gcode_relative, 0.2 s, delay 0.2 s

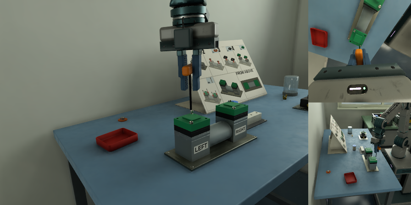R 387 253 185, -1 -1 -100, -86 -51 1, 15. Base. Camera 44 563 275, 82 -51 -26, -55 -83 -6

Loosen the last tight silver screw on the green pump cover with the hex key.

G91 G1 X-1.9 Y1.2 Z0.5 A0.2 B0.3 C-7.2 S0.0
